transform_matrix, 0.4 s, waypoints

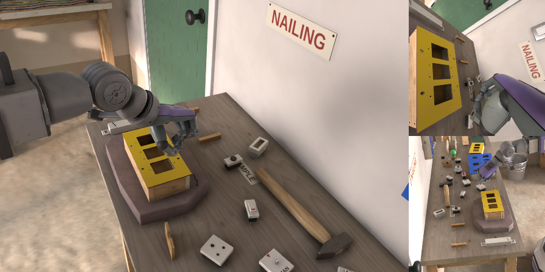R 684 101 148, 24 -35 -91, 82 57 0, 0, tips 18 42 103, 21 52 102, 7 33 76, -8 30 69, -17 31 61. Base. Camera 481 -378 601, 37 70 -62, 90 -44 3
matrix: -0.515 0.823 0.239 0.684 0.744 0.568 -0.352 0.101 -0.425 -0.003 -0.905 0.148; gripper: 0.000; thumb: 0.018 0.042 0.103; index: 0.021 0.052 0.102; middle: 0.007 0.033 0.076; ring: -0.008 0.030 0.069; little: -0.017 0.031 0.061
base: 0.000 0.000 0.000

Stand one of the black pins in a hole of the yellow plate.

matrix: -0.516 0.823 0.239 0.684 0.744 0.568 -0.351 0.100 -0.425 -0.004 -0.905 0.147; thumb: 0.018 0.045 0.101; index: 0.021 0.049 0.100; ring: -0.009 0.030 0.067; little: -0.016 0.031 0.061
